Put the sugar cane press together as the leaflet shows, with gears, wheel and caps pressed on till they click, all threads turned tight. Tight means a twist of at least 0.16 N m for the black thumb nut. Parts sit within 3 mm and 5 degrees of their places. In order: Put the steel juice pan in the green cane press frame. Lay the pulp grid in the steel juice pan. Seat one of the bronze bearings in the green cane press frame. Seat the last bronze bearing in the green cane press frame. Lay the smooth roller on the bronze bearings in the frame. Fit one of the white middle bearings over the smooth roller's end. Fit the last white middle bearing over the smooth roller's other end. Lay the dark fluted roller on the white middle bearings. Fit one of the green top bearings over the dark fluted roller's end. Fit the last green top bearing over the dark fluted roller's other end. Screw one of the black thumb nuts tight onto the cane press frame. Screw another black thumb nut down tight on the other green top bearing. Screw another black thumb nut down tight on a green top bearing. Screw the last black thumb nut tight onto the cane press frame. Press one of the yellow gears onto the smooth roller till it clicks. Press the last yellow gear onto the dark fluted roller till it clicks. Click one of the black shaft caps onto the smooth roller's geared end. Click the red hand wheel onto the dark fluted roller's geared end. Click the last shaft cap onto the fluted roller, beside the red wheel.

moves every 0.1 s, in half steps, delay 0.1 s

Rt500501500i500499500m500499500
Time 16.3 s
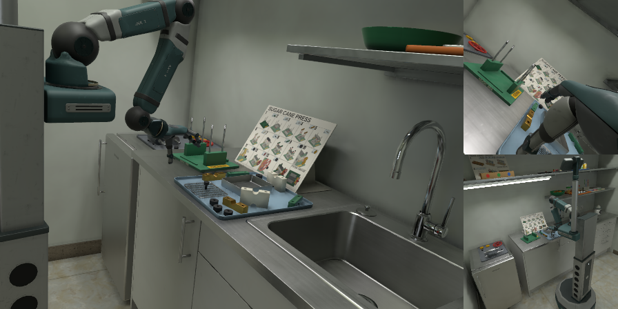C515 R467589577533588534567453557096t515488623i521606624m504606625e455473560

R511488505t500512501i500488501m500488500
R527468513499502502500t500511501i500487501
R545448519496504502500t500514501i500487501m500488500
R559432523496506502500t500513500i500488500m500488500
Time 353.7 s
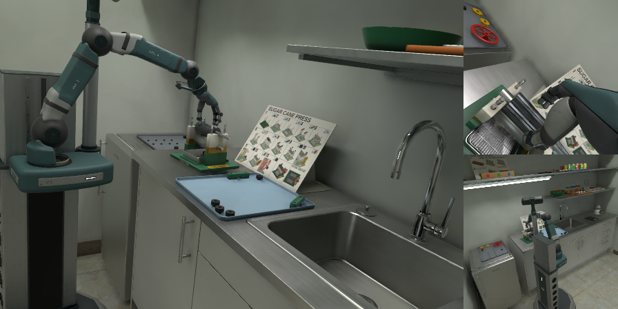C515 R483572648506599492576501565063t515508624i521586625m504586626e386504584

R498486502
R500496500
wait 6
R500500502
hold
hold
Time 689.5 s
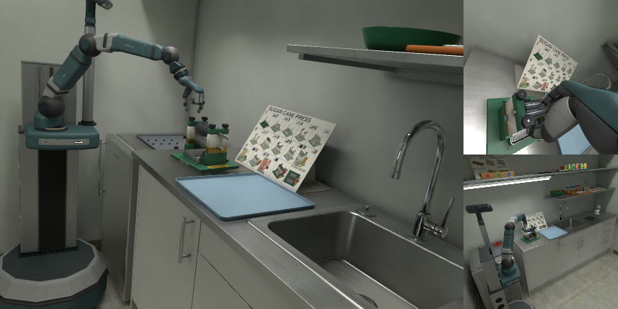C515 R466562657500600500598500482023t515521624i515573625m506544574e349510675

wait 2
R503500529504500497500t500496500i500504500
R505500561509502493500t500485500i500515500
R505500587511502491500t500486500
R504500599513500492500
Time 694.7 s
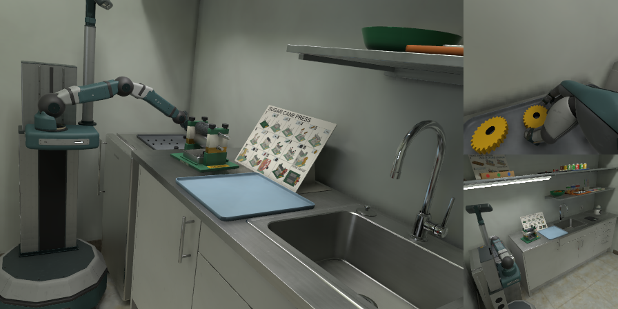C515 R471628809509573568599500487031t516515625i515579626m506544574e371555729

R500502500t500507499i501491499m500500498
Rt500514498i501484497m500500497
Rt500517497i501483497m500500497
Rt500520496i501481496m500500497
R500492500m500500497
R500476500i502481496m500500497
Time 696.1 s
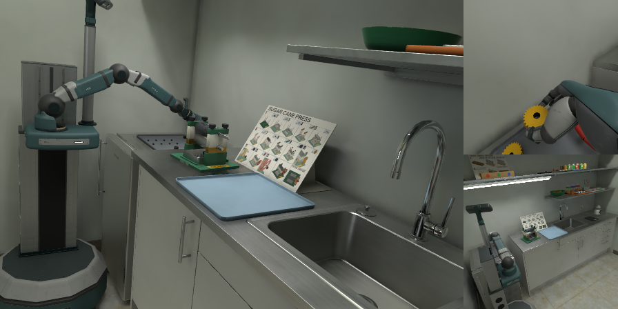C515 R470606805517556581594515470029t515516624i515577625m506544564e366540725

R492452485529518512500
R492452485529518512500
R492452485529518512500
R490452487529516512500
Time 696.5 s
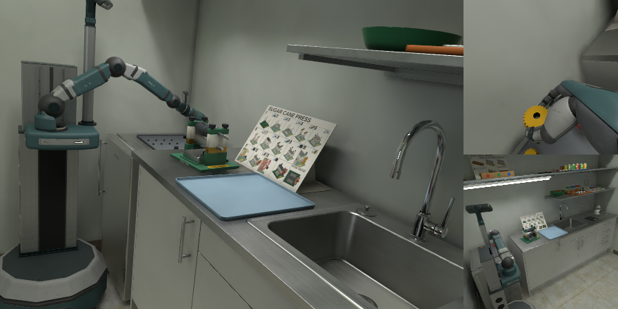C515 R468596802525539589587530462030t515516624i515577625m506545563e363532722

R490452487529516512500
R492452487529516512500
R492452487529516512500
R492452487529516512500
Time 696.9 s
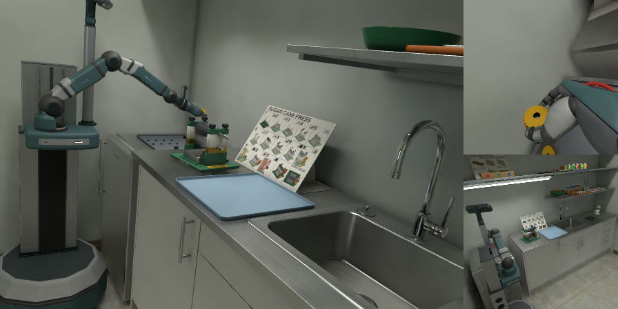C515 R467585799534522592579546460030t515516624i515577625m506545563e358526719

R490452487531516514500
R489450489531514514500
R491452489531514512500
R491452489531514512500
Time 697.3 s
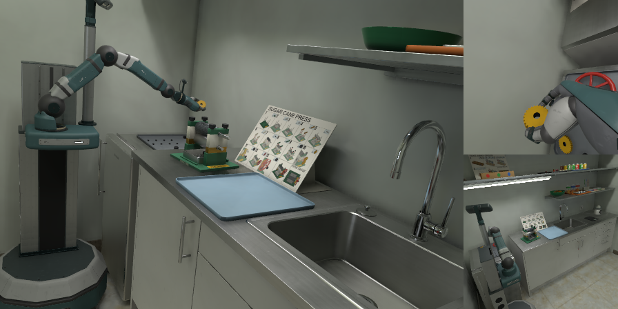C515 R465574796543505590570562464030t515516624i515577625m506545563e354520716

R492452487531514512500
R489450489531512512500
R489452489531512514500
R491450489531512514500
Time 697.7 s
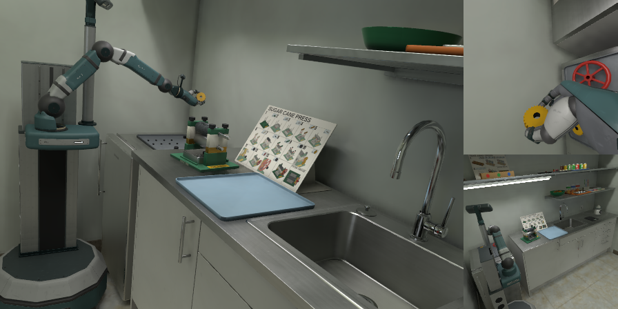C515 R464563794552489585560575473030t515516624i515577625m506545563e350516714

R491450489531512514500
R491452489531510512500
R491456491527510511500
R493462491523508511500
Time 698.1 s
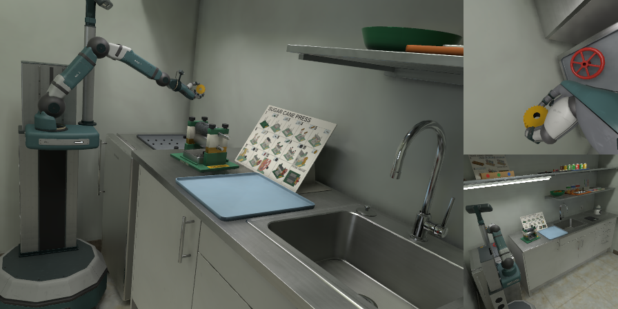C515 R462552791560476576550585487030t515516624i515577625m506545563e345512711

R495468493519506508500
R497476496515504506500
R496486498510502503500
R498494500
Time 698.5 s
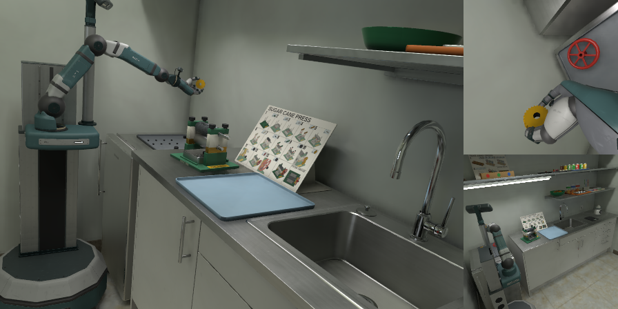C515 R461546789565470570545589496030t515516624i515577625m506545563e343510709

R500498500
hold
hold
hold
B503500497
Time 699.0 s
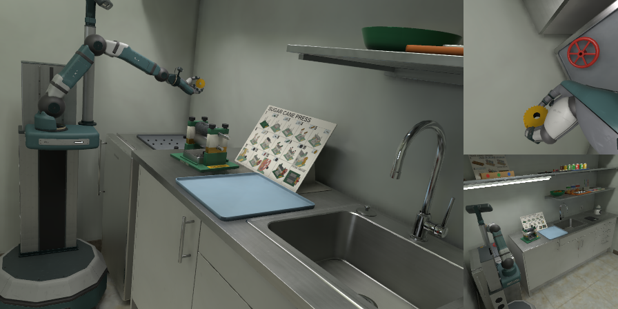C515 R461545789565470569545589497030t515516624i515577625m506545563e342510709

B511500489
B522500477
R503500492 B534499465
B544498455
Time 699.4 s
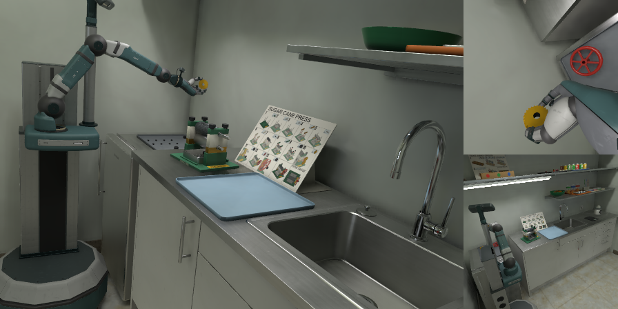C515 R468545777568470567544589495030t515516624i515577625m506545563e345510704

R500498496 B553497447
R500498496500500500500 B559497442
B564496438
B566496435
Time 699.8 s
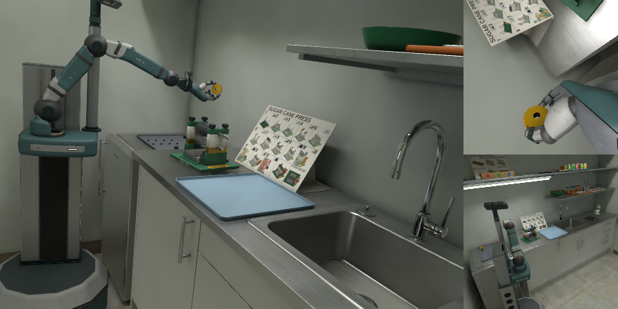C515 R488545726578470555543589488030t515516624i515577625m506545563e354510677

B566496436
B563496439
B558497444
B551498451
